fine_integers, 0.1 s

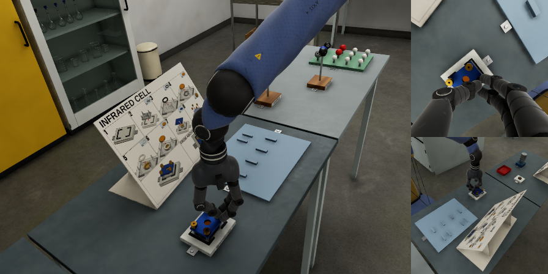R 795 238 60, 0 0 -100, -74 -68 -1, 0, tips 0 -6 175, 15 10 179, -15 6 177. Camera 491 718 684, 46 -69 -57, -86 -49 -10
79511,23807,5987,-28731,12591,-38,0,0,-612,17495,1517,1023,17859,-1517,581,17657

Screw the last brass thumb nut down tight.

79535,23819,5020,-28135,13866,-28,0,0,222,17052,1517,-47,17414,-1517,58,17414
